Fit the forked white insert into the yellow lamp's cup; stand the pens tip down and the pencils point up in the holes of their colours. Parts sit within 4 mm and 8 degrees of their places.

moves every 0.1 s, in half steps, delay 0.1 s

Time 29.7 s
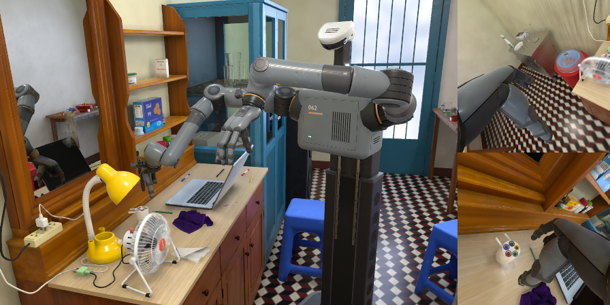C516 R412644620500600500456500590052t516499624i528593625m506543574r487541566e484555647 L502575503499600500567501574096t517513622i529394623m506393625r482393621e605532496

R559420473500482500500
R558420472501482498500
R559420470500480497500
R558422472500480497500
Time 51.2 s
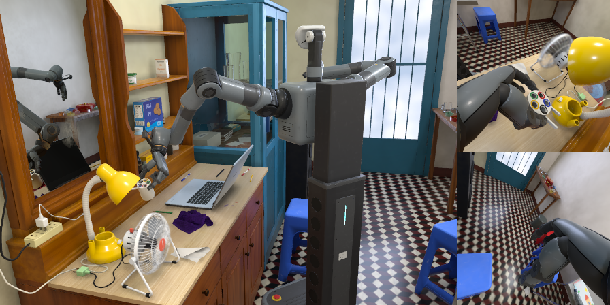C516 R637584790500600500581500558052t516499624i528593625m506543574r487541566e691535723 L414631600441570460425469558033t517489624i526424625m506455563r486457556e479535597

hold
hold
L501498496
hold
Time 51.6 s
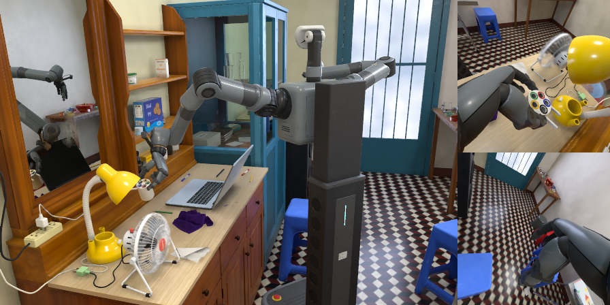C516 R637584790500600500581500558052t516499624i528593625m506543574r487541566e691535723 L414631600441570460424469558033t517489624i526424625m506455563r486457556e478535597

L501500498
hold
hold
hold
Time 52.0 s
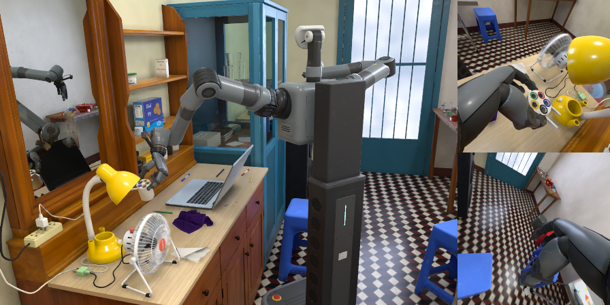C516 R637584790500600500581500558052t516499624i528593625m506543574r487541566e691535723 L414631599441570460424469558033t517489624i526424625m506455563r486457556e479535597

R500508500e500508500 L500508500e501512498
R500524500e500524500 L500522500e501526498
R500538500e500538500 L499536502e500538500
R500548500e500544500 L500548500e497546501
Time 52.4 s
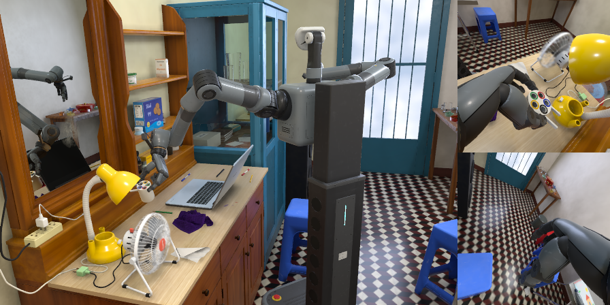C516 R637586790500600500581500558052t516499624i528593625m506543574r487541566e691537723 L414633599441570460424469558033t517489624i526424625m506455563r486457556e479537597

R500552500e500544500 L500552500e495548503
R500546500e500542500 L500546500e497544501
R500542500e500540500 L499540502e499540502
R500540500e500540500 L500538500e500540500
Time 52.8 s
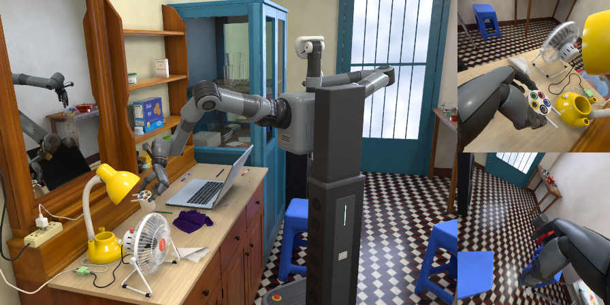C516 R637597790500600500581500558052t516499624i528593625m506543574r487541566e691546723 L414644599441570460424469558033t517489624i526424625m506455563r486457556e478547597

R500540500e500540500 L500540500e500540500
R500538500e500540500 L500538500e500540500
R500532500e500540500 L502532501e503538497
R502520501e500534500 L502520501e506530494
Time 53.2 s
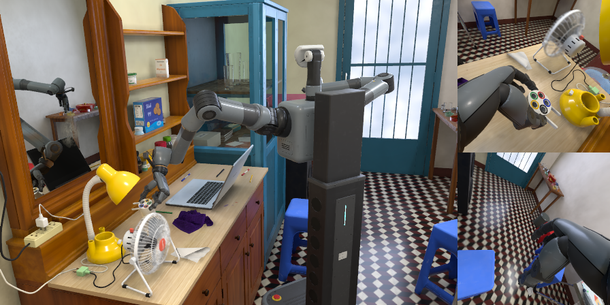C516 R637606790500600500581500558052t516499624i528593625m506543574r487541566e691555723 L414653599441570460424469558033t517489624i526424625m506455563r486457556e478556598

R502508501
Lt504483498i498517496
hold
hold
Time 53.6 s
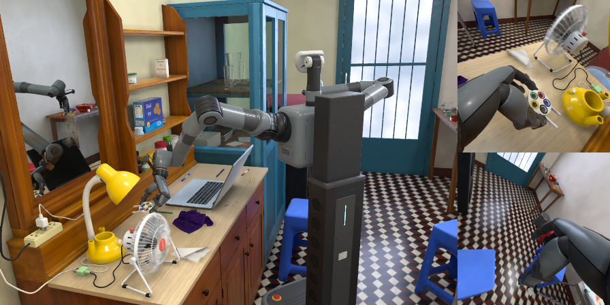C516 R637608790500600500581500558052t516499624i528593625m506543574r487541566e691560723 L414656599441570460424469558033t517489624i526424625m506455563r486457556e479560597

hold
L487494462489502503500
L474488424477504507500
L472486411474506508500
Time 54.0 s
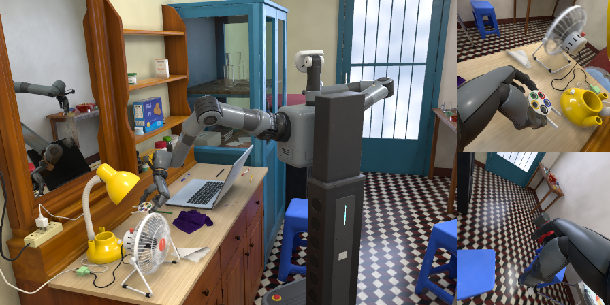C516 R637609790500600500581500558052t516499624i528593625m506543574r487541566e691560723 L413655596440568458425471559033t518489624i526424625m506455563r486457556e479560597

L472486411474506508500
L472486411474506508500
L472486411474506508500
L472486413472506508500
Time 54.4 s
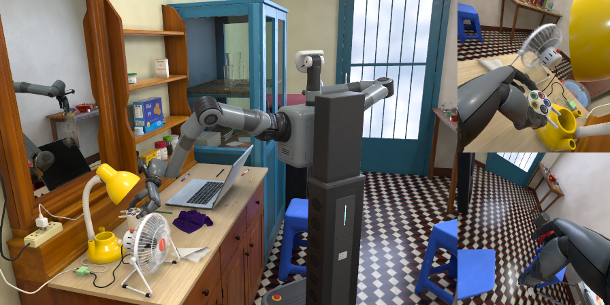C516 R637608790500600500581500558052t516499624i528593625m506543574r487541566e691560723 L406652576434555448429479567033t518489624i526424625m506455563r486457556e478561597

L474486418475506506500
L485492449484504505500
hold
hold
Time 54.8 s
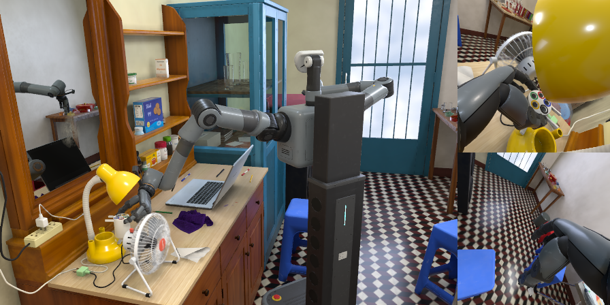C516 R637608790500600500581500558052t516499624i528593625m506543574r487541566e691560723 L401649559430542443433488573033t518489624i526424625m506455563r486457556e476563598

hold
hold
hold
L498502499
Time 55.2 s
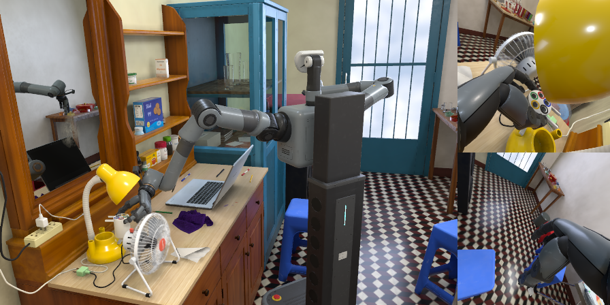C516 R637609790500600500581500558052t516499624i528593625m506543574r487541566e691560723 L401648560430542442433488573033t518489624i526424625m506455563r486457556e476563599

L497502501
hold
hold
hold
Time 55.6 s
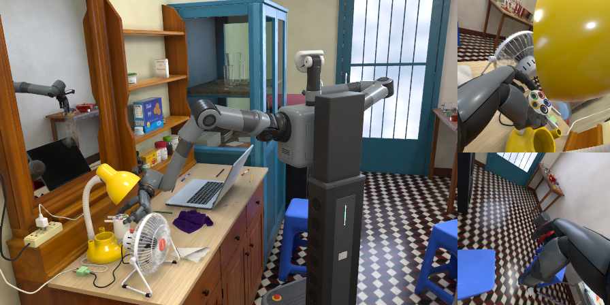C516 R637609790500600500581500558052t516499624i528593625m506543574r487541566e691560723 L400649560430542442433488573033t518489624i526424625m506455563r486457556e476564599

L478500510
L455498517500502500500
L445500520t502483498
L448500519500502500500
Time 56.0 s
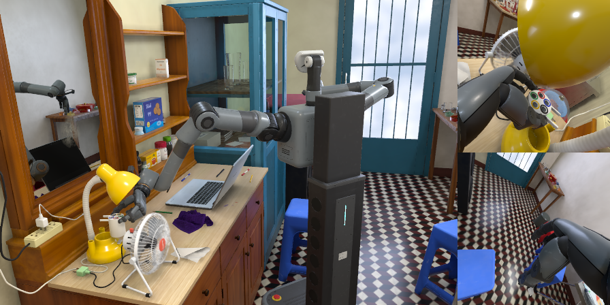C516 R637609790500600500581500558052t516499624i528593625m506543574r487541566e691560723 L394649562429542443433488574033t518489624i526424625m506455563r486457556e474566601

L456500513500502500500
L465500503
L473504500
L479508499
